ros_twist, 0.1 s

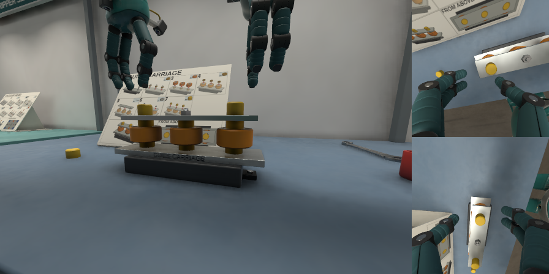R 427 14 168, -1 -2 -100, -99 -14 2, 76, tips 0 -48 145, 12 45 146, -12 46 147. L 425 239 168, 6 5 -100, -34 -94 -7, 50, tips 0 35 145, 12 -32 147, -12 -32 147. Base. Camera 182 25 100, 95 27 -14, 28 -96 0

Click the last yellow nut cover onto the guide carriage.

right_twist: {linear: {x: 0.001, y: -0.162, z: 0.097}, angular: {x: 0.05, y: -0.03, z: 0.00}}
right_gripper: {position: 0.075}
right_thumb: {thumb_x: 0.000, thumb_y: 0.000, thumb_z: 0.000}
right_index: {index_x: 0.000, index_y: 0.000, index_z: 0.000}
right_middle: {middle_x: 0.000, middle_y: 0.000, middle_z: 0.000}
left_twist: {linear: {x: 0.004, y: 0.187, z: -0.101}, angular: {x: -0.04, y: 0.08, z: 0.00}}
left_gripper: {position: 0.048}
left_thumb: {thumb_x: 0.000, thumb_y: 0.000, thumb_z: 0.000}
left_index: {index_x: 0.000, index_y: 0.000, index_z: 0.000}
left_middle: {middle_x: 0.000, middle_y: 0.000, middle_z: 0.000}
cmd_vel: {linear: {x: 0.000, y: 0.000}, angular: {z: 0.00}}
